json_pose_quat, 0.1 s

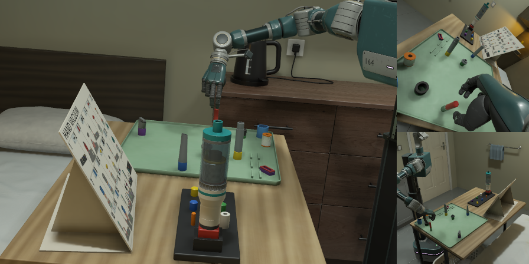R 286 -534 115, 0 -1 -100, 65 76 0, 38, tips 15 21 124, 24 73 125, 6 74 125, -10 40 66, -22 38 60. Base. Camera 1276 1102 615, -47 -83 -31, -88 47 7
{"arm": {"position": [0.286, -0.534, 0.115], "rotation": [0.001, 0.345, 0.938, -0.002], "gripper": 0.038, "thumb": [0.015, 0.021, 0.124], "index": [0.024, 0.073, 0.125], "middle": [0.006, 0.074, 0.125], "ring": [-0.010, 0.040, 0.066], "little": [-0.022, 0.038, 0.060]}, "base": [0.000, 0.000, 0.000]}

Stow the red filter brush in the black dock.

{"arm": {"position": [0.286, -0.532, 0.091], "rotation": [0.002, 0.346, 0.938, -0.002], "gripper": 0.032, "thumb": [0.015, 0.023, 0.124], "index": [0.024, 0.069, 0.125], "middle": [0.006, 0.070, 0.125], "ring": [-0.010, 0.041, 0.066], "little": [-0.021, 0.038, 0.060]}}
